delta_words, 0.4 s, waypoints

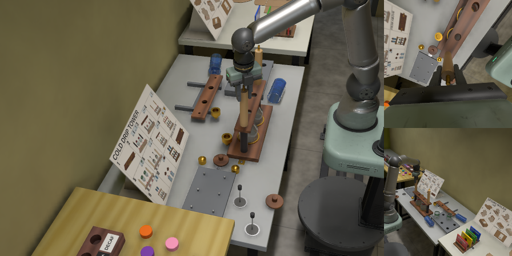R 104 922 1163, 0 100 0, 96 0 29, 28. Camera 1217, -6 67 74, 100 8 0

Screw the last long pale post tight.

R left 1 down 1 cw 49 close 28
